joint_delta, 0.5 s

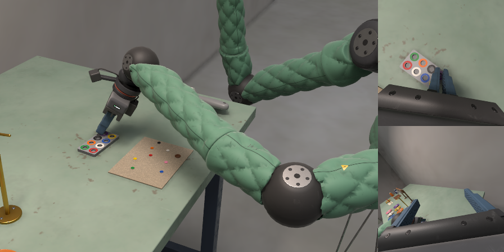R joints 20 50 48 128 -121 88 16, 540 -686 367, 98 -9 -18, -12 -98 -16, 110. L joints 80 -10 -78 73 -127 82 51, 801 -423 26, 42 -23 -88, -48 -88 0, 8. Torso joints 474. Camera 1101 671 683, -39 -78 -50, -90 42 5

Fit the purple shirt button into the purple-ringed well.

L500500499500500500500515
